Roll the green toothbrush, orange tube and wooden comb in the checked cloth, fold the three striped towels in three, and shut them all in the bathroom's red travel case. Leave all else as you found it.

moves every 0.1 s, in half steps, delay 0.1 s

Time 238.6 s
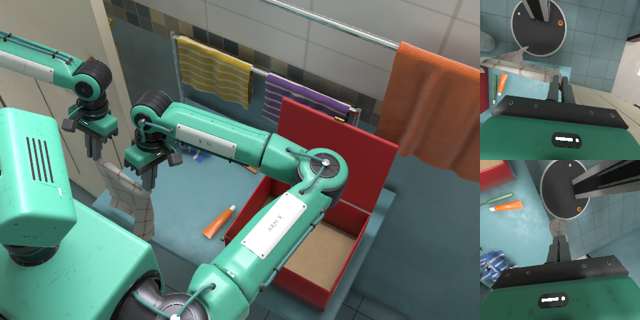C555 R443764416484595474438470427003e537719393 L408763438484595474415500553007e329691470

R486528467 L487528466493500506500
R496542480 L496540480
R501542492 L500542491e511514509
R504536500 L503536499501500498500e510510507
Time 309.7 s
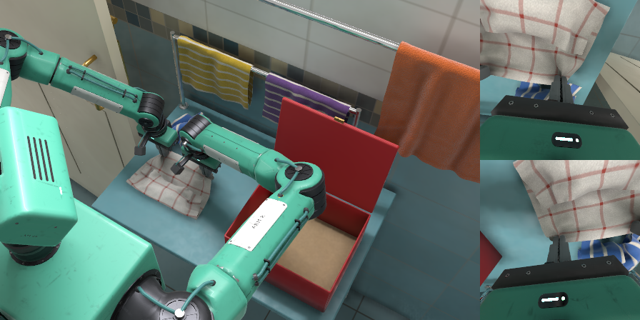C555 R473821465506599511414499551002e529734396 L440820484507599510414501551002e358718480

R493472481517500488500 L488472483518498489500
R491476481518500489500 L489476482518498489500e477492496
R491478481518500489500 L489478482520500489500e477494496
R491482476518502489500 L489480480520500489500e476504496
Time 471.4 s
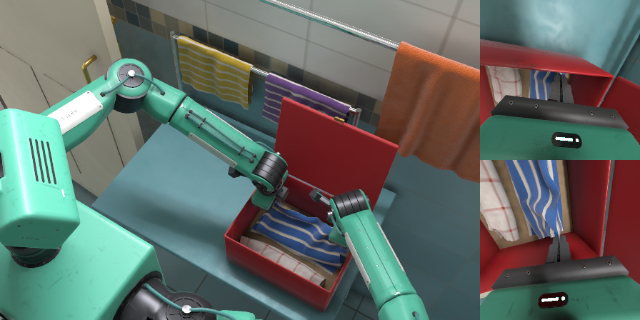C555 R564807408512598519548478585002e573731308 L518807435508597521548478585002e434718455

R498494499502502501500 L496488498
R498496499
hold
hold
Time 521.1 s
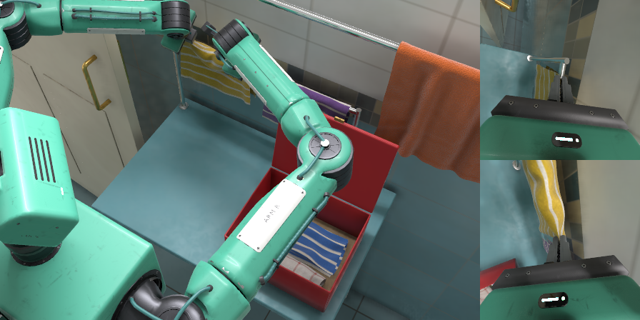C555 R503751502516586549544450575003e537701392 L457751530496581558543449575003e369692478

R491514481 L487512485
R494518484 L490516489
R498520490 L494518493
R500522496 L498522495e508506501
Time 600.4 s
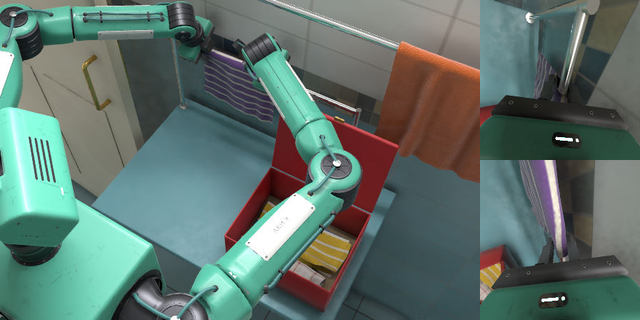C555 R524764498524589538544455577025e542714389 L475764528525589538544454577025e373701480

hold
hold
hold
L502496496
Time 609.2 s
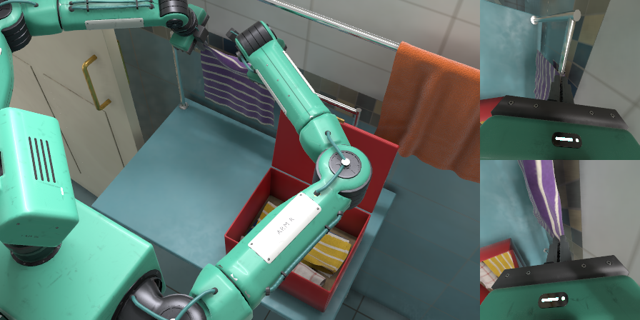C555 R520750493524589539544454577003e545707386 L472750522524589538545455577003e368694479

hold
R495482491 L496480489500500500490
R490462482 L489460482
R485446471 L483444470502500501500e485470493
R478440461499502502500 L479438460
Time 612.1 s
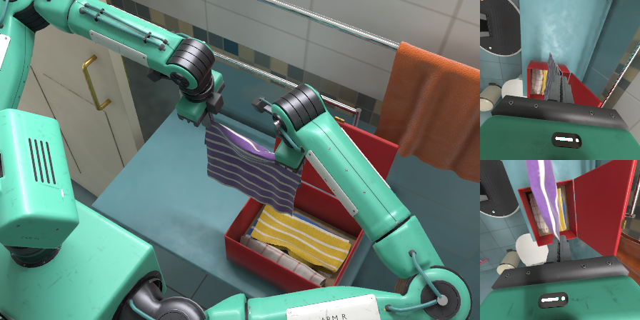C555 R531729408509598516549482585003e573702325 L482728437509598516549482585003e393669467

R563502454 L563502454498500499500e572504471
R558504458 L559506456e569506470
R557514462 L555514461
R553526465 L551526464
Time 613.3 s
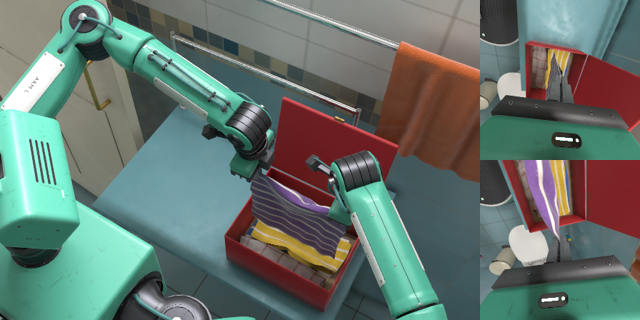C555 R556755392509599514549483586003e572713294 L507754420509598515549483586003e423680457

R496516500 L496516498
hold
hold
hold
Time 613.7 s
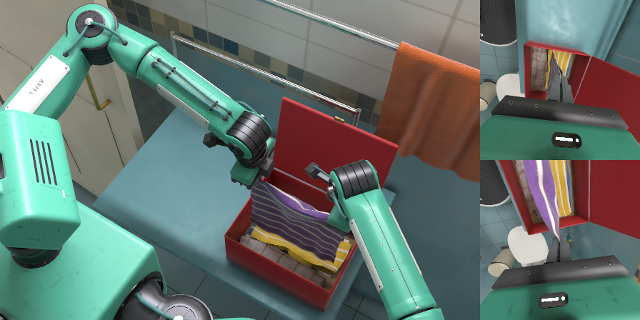C555 R556760392509599515549483586003e572715294 L507759420509598515549483585003e424683458

hold
hold
L496498500
R496498500 L495498502
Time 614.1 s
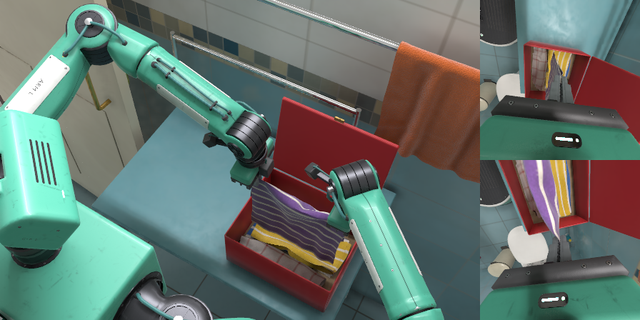C555 R556760392509599515549483586003e572715294 L507759420509598515549483585003e424683458

hold
hold
hold
hold
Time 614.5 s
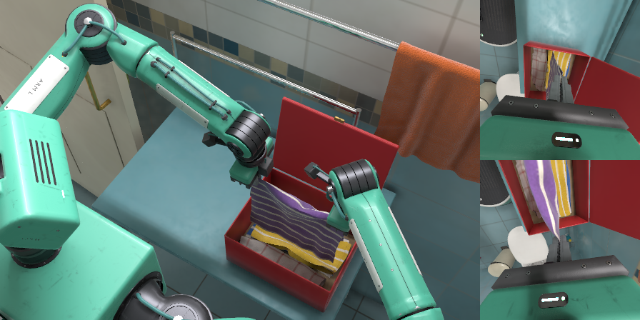C555 R556760392509599515549483586003e572715294 L507759420509598515549483585003e424683458

hold
hold
R496508500 L496508500
R494520499 L494522499501500498500
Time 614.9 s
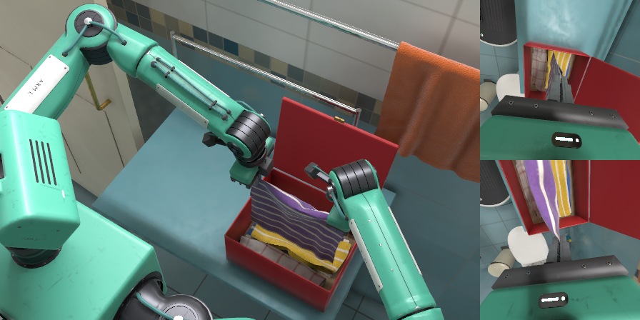C555 R556760392509599515549483586003e572715294 L507759420509598515549483585003e424683458

R496534500503500499500 L496534500503500497500
R500540504505500498500e499506493 L498538504503500497500
R505538513506500496500e501504503 L505538513503500497500
R510534522506500496500 L512536521503500497500
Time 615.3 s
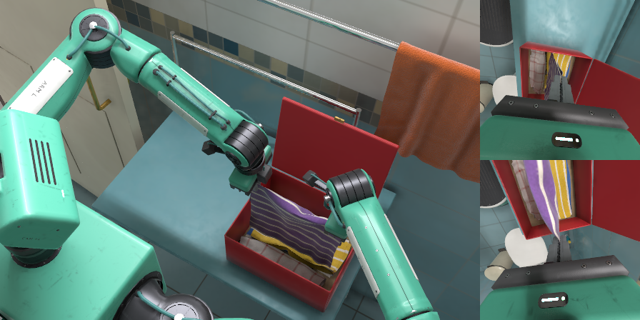C555 R556768393510598517549480585003e572716293 L507767421510598517549480585003e425686458

R515530529504500495500 L515532529506500496500e510516498
R518528532503500497500 L516528532506500496500e510516498
R516528532506500496500 L516528532506500496500e510518498
R515530529506500496500 L515530529506500496500e510520498
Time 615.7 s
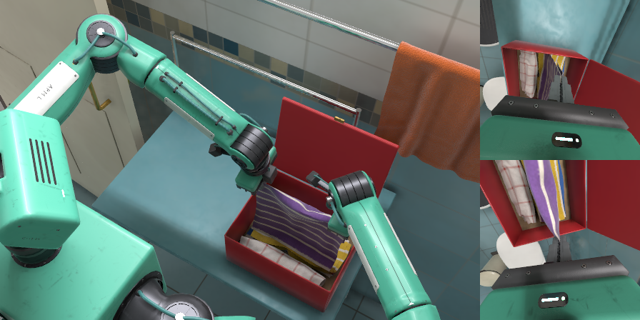C555 R560775399512597520548476584003e573718297 L511774428512597521548476584003e427690458

R516528527506500496500 L515528529507500494500
R515528529509500495500 L514530528507500494500
R515530529509500495500 L514530528506500496500
R515528529507500494500 L515530529506500496500
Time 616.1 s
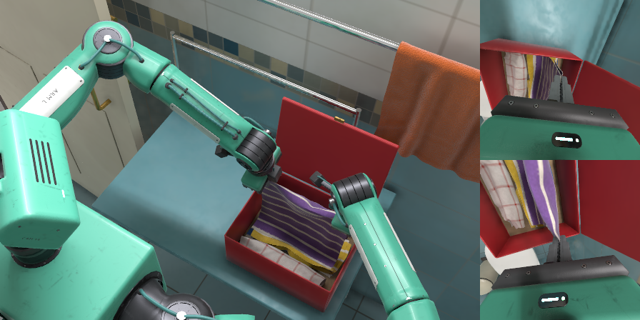C555 R564782406515596525547471583003e573720300 L515781434515595525547470583003e428694458

R515528529507500494500 L517530530507500494500
R515528529506500496500 L515530529507500494500
R514526526506500496500 L513526525506500496500
R510522522505500498500 L510522522503500497500e512512492
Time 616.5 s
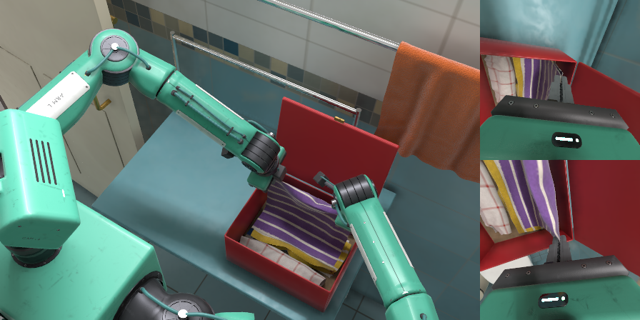C555 R568789412518594529546466582003e573724305 L519788441518594530546465582003e430699458

R508516517503500497500 L508516517503500497500e510510493
R504510511503500497500 L506508511503500497500
L500504504
hold
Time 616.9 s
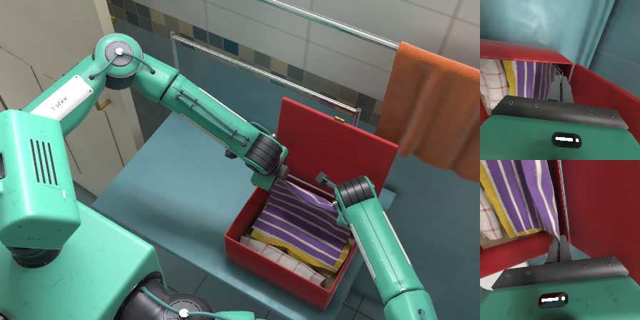C555 R570793416519593532546463581003e573726307 L521792444519593532546463581003e432701457

hold
hold
hold
hold
hold
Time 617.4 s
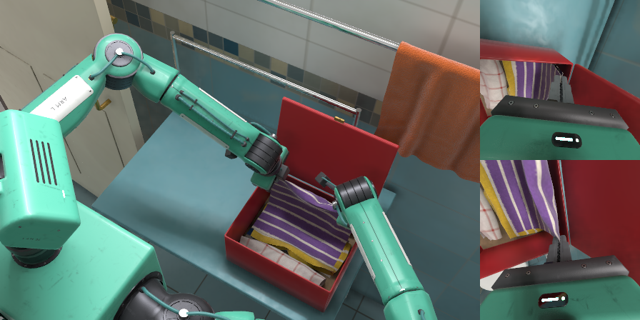C555 R570793416520593532546463581003e573726307 L521792444520593532546463581003e432701457

hold
hold
hold
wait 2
R500508500500502500500 L500508500
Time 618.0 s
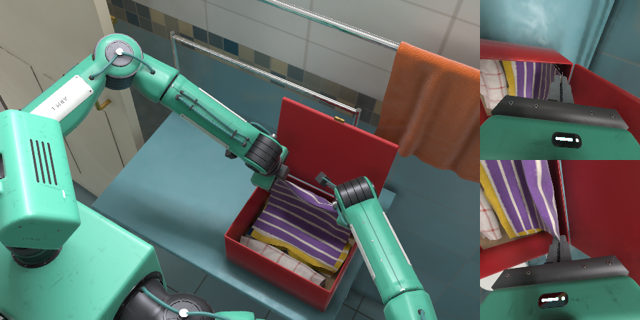C555 R570793416519593532546463581003e573726307 L521792444520593532546463581003e432701457

R500520500499504497500 L499520502502502501500
R499530502499504497500 L499532502
R498534499498504495500 L500536500501502498500
R494536493496504494500 L496534494
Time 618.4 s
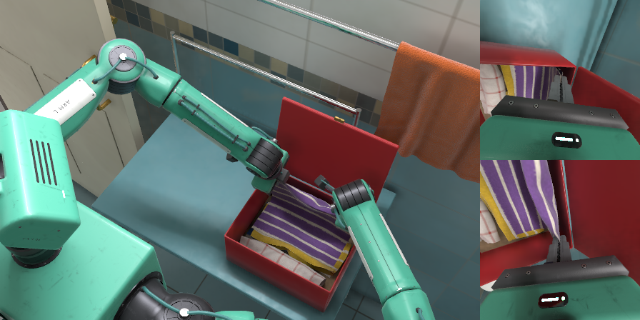C555 R570798416521593531547463580003e573727309 L521797445519593532547463580003e433704456

R491532487496504494500 L489532486500500500500
R485528480496504494500e499504506 L484530477499500502500
R480528471494504495500 L481528469
R477526468494502495500 L478526466498500499500
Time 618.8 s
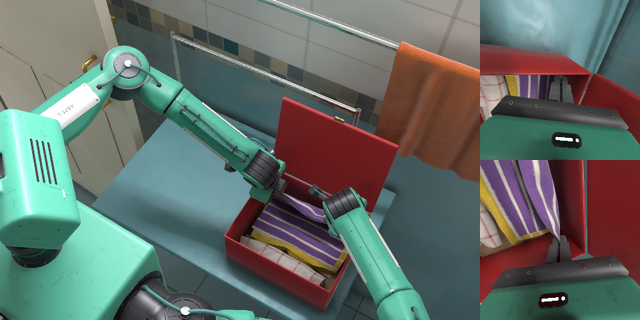C555 R568805413526593527548463580003e573730310 L520805441519593532547463580003e434709456

R476528465494502493500 L475526467e503512497
R477526468495504491500 L476526470e507512494
R480524471495504491500 L479526469e510514492
R480524471494504493500 L481524469
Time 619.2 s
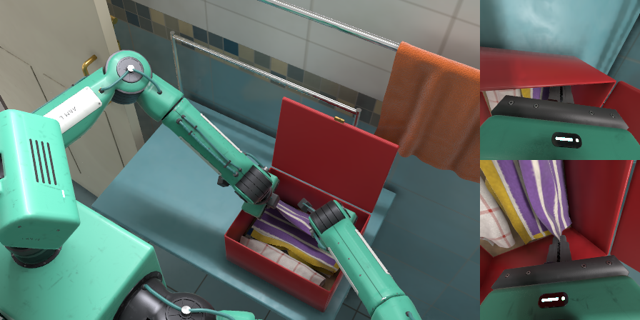C555 R564812406532592522548464580003e573732309 L515811434519593531547463580003e435711455

R480524471496504494500 L480522471
R480522471497502492500 L479522473e500534500
R483516475497502492500 L482518477503500499500e494542504
R486510483498502495500 L486512483e497532501
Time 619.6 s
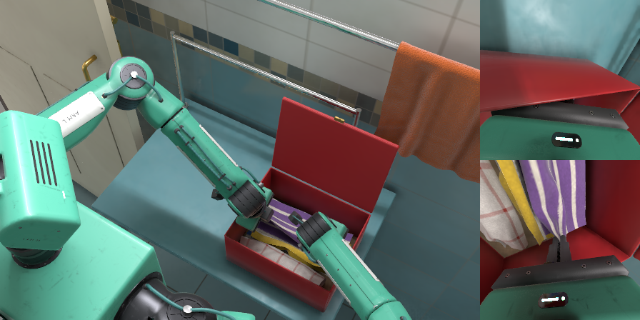C555 R560817399537591519548464580003e572734308 L512816428519593531547463580003e435715454

R490506489500502496500 L492506488
L494504493
R497500497
hold
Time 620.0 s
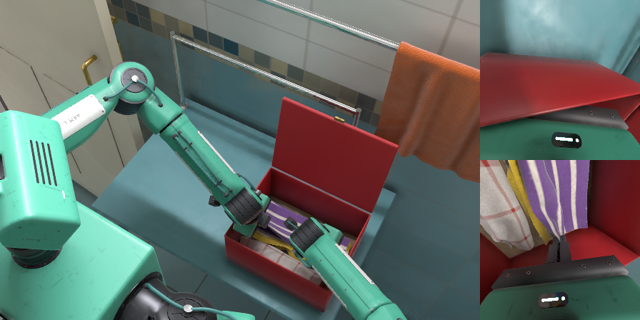C555 R559819397540590518548463580003e572736308 L510818426520593532547463580003e435719455

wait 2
R496498498 L498500499
R496500498
R497502497 L496502498
R497500497500498500500 L496502498500502500500
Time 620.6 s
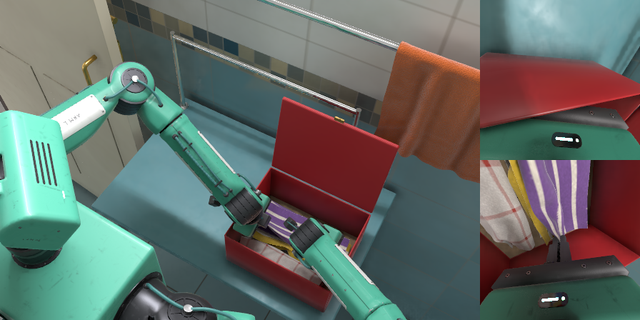C555 R559819397540590518548463580003e572736308 L510818426520593532547463580003e435720455

R496498498 L498500499
hold
hold
hold
R498498499500500500508 L496498498501500498510
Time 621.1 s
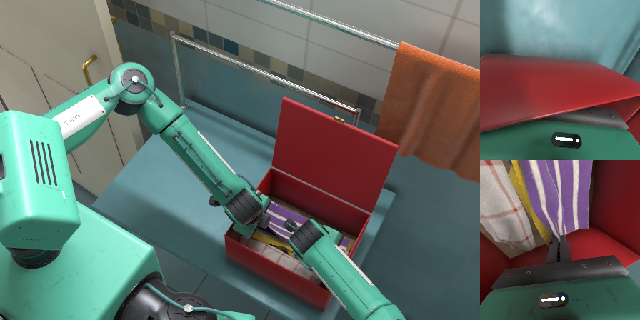C555 R558819397539590518547463580003e572736308 L510819426520593532548463580003e435720455

L496498498500500500508
hold
hold
R498498499500500500511 L498498499501500498511
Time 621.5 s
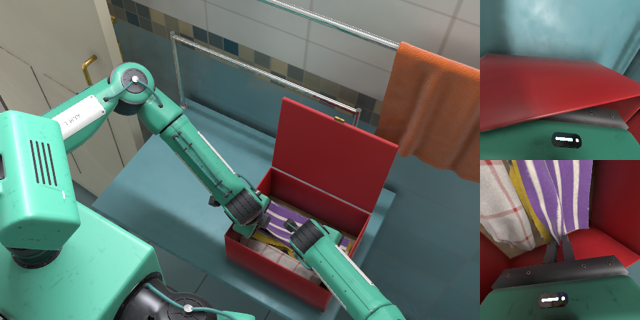C555 R559820397539590518547463580011e572736308 L510819426520593532548463580011e435720455

hold
hold
L497498501
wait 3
R491486496501500498503 L495484496499498502503
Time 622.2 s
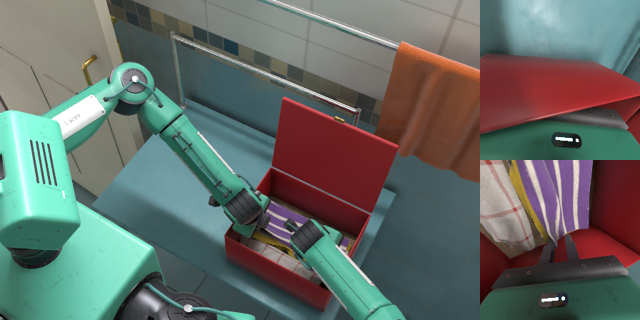C555 R559820397539590518547463580022e572736307 L510819426520593532548462580022e435720455

R484472491499502497504 L492470490499498502504
R479454488497502501500 L490454484497500501500
R475444491494500504500 L487444481494500504500
R475438493495498506500 L487436485493500506500
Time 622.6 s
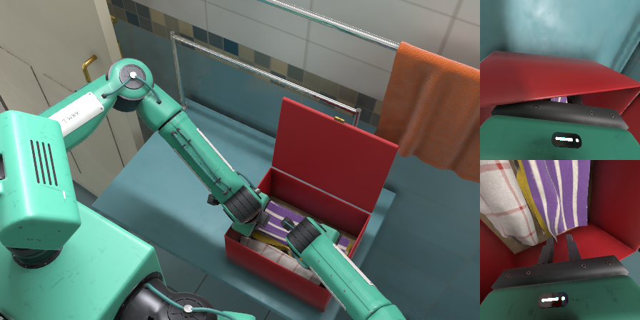C555 R556814395540590517548464580026e572734306 L509813424519593531547464580026e434717456

R477438496496498509500e504472495 L487436490493500506503e489460510
R479438497497498512503e504470495 L485434495493500506500e485458513
R480438500499498513504 L484434497491500505500e481462513
R479440502499496513500 L481438498492500503500
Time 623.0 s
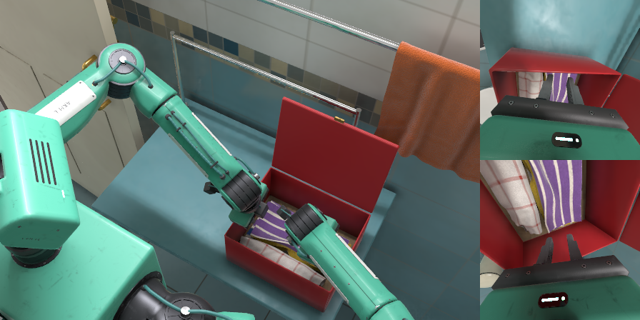C555 R552801395533593515549469582029e573728305 L507799422515595526549470582029e431708458

R480442504496496514500 L481438503494500504503
R482448505497496512500 L479442502494500504500
R485452509498494510503 L475444506495498502500
R485456509498490510500 L466448511495494502500
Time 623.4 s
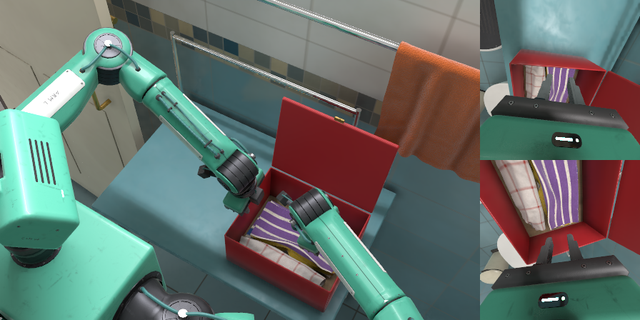C555 R548789395524596514549475584030e573724304 L503786422513597521549476584032e426700461

R482458510498486510500 L459448517495492502505
R482460511499484508500 L453452521495490502500e453470522
R483462512498482505503 L451454522496488500500e448470523
R486464511498480505500 L448460523496488500500e446476522
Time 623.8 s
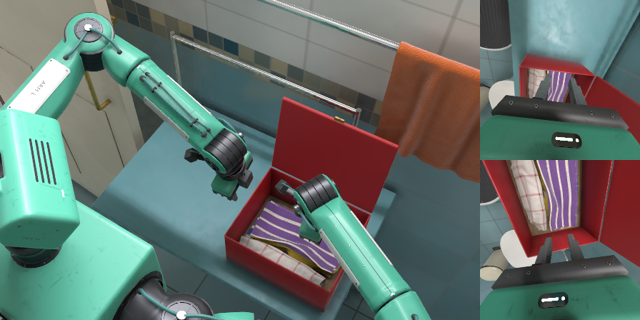C555 R545780398515598515542480588033e574721305 L495775425511598517545480587037e416694466

R486466511498478505500 L447464524496486500505
R486468511499478502500 L446472526496486500500
R487468509498478499500 L447478524496486500500
R487470509496478498500 L445484524496486500500
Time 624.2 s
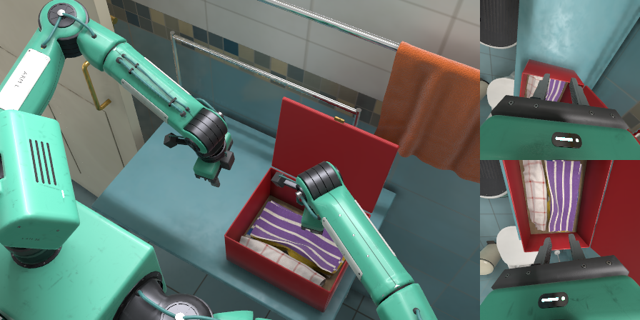C555 R542773400510598515528483594036e574719307 L484768431509598515536482592042e404689471

R489470510496476498503 L444486523496484500504
R489472510496474498500 L443486525498482499500e441490515
R490474508497472497500 L442486526498482499500e437490513
R490474508497470497500 L440488526496480498500e433494512
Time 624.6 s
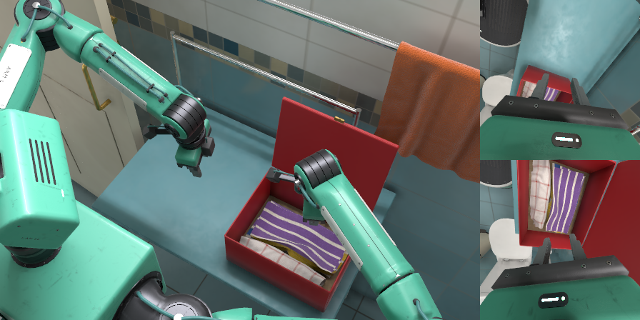C555 R540767403508599514510485598039e574718310 L472765436508599513524485596046e391688475

R490476508495470496500 L438492525496480498504
R491480509495472496500 L443494525498480499500
R492482507495474496500 L450494523498482499500
R495486506497480497500 L461496518498486499500
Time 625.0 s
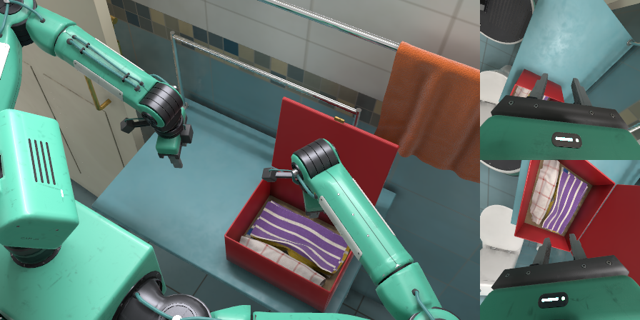C555 R539762405508599513488488599039e574716314 L460763442508599512510487599050e376687477

R495490502498486499500 L471498511500490500500
hold
R498498499 L496498500
hold
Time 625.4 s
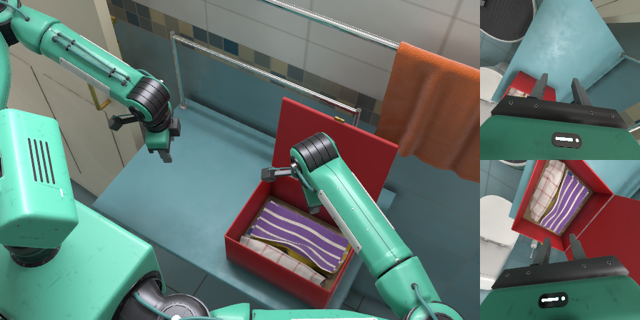C555 R538760406507599512477490597039e575715316 L454763445507599512502488599050e369688477

hold
R496484500499492497500
R494470504497484497503e501482513 Le502504501
R495458511496476498500
